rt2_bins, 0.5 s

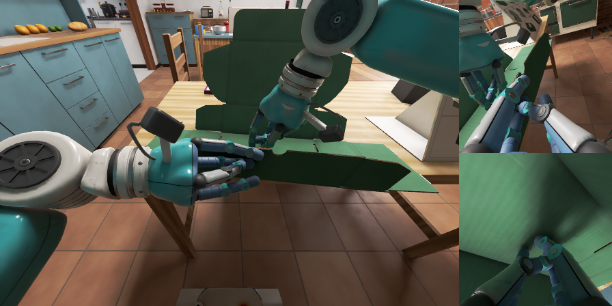R 414 -77 797, 7 21 -97, 25 94 22, 0, tips 0 20 111, 8 0 127, 0 24 131, -22 0 131. L 304 -27 845, 21 -96 -20, -85 -28 45, 0, tips 0 -19 113, 20 0 131, 0 -22 131, -18 0 131. Base. Head 0 43. Camera 159 0 1012, 73 0 -68, 0 -100 0

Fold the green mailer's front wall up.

0 128 128 128 128 128 128 255 128 128 128 131 128 129 128 128 128 129 128 128 158 126 117 169 158 116 255 128 129 128 127 128 128 128 129 127 128 128 128 128 128 128 128 128
